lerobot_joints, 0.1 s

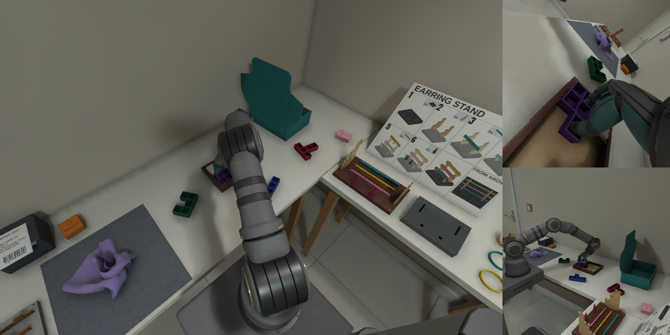R joints 23 61 -16 65 44 84 -140, 482 -168 827, -1 0 -100, -1 100 0, 25, tips 13 13 104, 13 65 105, 5 36 59. Torso joints 537. Base. Camera -1 108 1506, 49 -42 -76, -65 -76 0
{"j1.pos": 22.7, "j2.pos": 60.5, "j3.pos": -16.2, "j4.pos": 65.1, "j5.pos": 43.9, "j6.pos": 84.1, "j7.pos": -140.4, "grip.pos": 31, "thumb_x.pos": 12.7, "thumb_y.pos": 13.0, "thumb_z.pos": 104.4, "index_x.pos": 12.5, "index_y.pos": 65.3, "index_z.pos": 105.1, "middle_x.pos": 5.4, "middle_y.pos": 36.3, "middle_z.pos": 59.4, "t1.pos": 537.2, "forward.pos": 0.0, "left.pos": 0.0, "turn_left.pos": 0.0}

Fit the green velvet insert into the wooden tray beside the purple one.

{"j1.pos": 22.6, "j2.pos": 58.9, "j3.pos": -16.4, "j4.pos": 65.6, "j5.pos": 43.5, "j6.pos": 85.0, "j7.pos": -139.8, "grip.pos": 32, "thumb_x.pos": 12.8, "thumb_y.pos": 13.2, "thumb_z.pos": 104.4, "index_x.pos": 12.6, "index_y.pos": 65.5, "index_z.pos": 105.1, "middle_x.pos": 5.4, "middle_y.pos": 36.1, "middle_z.pos": 61.8, "t1.pos": 537.2, "forward.pos": -0.1, "left.pos": 0.1, "turn_left.pos": 0.0}
